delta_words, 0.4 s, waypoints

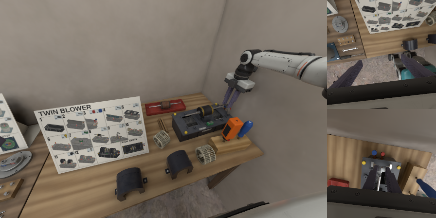R 378 407 501, 0 100 0, 32 0 -95, 27. L -375 175 88, 0 100 0, 97 0 25, 128. Base. Camera 563, 0 67 74, 100 0 0

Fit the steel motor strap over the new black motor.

R right 0 close 27 L right 0 B500500500
